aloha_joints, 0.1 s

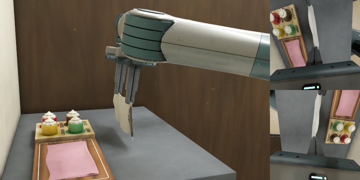R joints 104 33 -93 93 97 -88 -55, 667 -154 160, 12 5 -99, 90 42 13, 2. L joints 99 15 -84 99 92 -99 18, 590 7 161, 13 5 -99, -90 -42 -14, 2. Torso joints 627. Base. Camera 409 924 368, 17 -97 -18, -98 -18 1
[1.727, 0.270, -1.459, 1.721, 1.605, -1.736, 0.321, 0.02, 1.809, 0.569, -1.623, 1.626, 1.693, -1.528, -0.955, 0.01, 0.627, 0.000, 0.000, 0.000]

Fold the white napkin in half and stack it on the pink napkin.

[1.733, 0.419, -1.472, 1.842, 1.570, -1.755, 0.309, 0.04, 1.806, 0.450, -1.621, 1.609, 1.654, -1.465, -0.875, 0.02, 0.627, 0.000, 0.000, 0.000]
